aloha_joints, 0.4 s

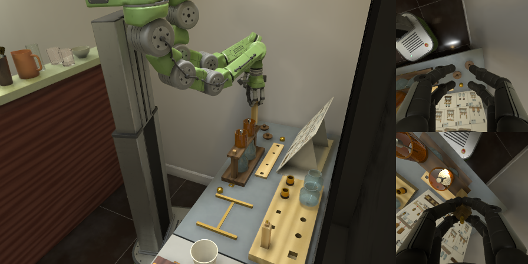R joints -54 31 19 55 130 134 66, 400 244 253, 0 0 -100, -48 88 0, 0, tips 19 -6 146, 18 7 145, -18 8 146, -18 -8 146. L joints 45 -16 69 53 131 134 -36, 375 489 239, 0 0 -100, 53 85 0, 25, tips 18 20 146, 18 -20 146, -18 -20 147, -18 20 146. Torso joints 827. Base. Camera 424 -1077 878, -20 84 -51, 98 20 -6
[0.779, -0.287, 1.204, 0.924, 2.280, 2.331, -0.631, 0.19, 0.018, 0.020, 0.146, 0.018, -0.020, 0.146, -0.018, -0.020, 0.147, -0.018, 0.020, 0.146, -0.945, 0.543, 0.338, 0.967, 2.267, 2.346, 1.147, 0.00, 0.019, -0.006, 0.146, 0.018, 0.007, 0.145, -0.018, 0.008, 0.146, -0.018, -0.008, 0.146, 0.827, 0.000, 0.000, 0.000]

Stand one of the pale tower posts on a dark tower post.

[0.779, -0.285, 1.203, 0.923, 2.280, 2.330, -0.630, 0.19, 0.018, 0.021, 0.147, 0.018, -0.020, 0.147, -0.018, -0.020, 0.146, -0.018, 0.020, 0.146, -0.945, 0.550, 0.314, 0.964, 2.291, 2.310, 1.171, 0.00, 0.017, 0.008, 0.139, 0.020, -0.014, 0.134, -0.016, -0.015, 0.134, -0.016, 0.015, 0.134, 0.827, 0.000, 0.000, 0.000]
